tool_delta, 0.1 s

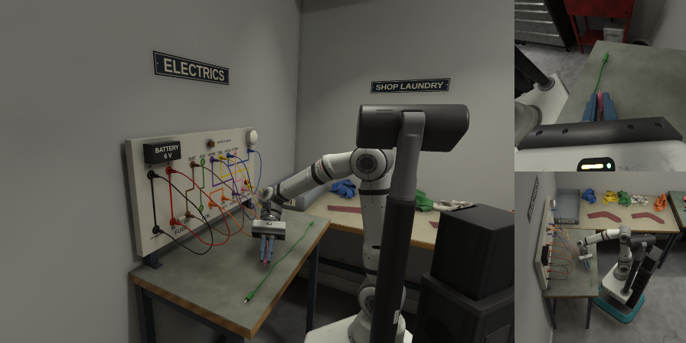R 28 454 741, -14 63 -76, -99 -1 17, 11. Base. Camera 492, 0 23 97, 100 0 0

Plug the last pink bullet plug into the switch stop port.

R516479464487500510490 B500500500
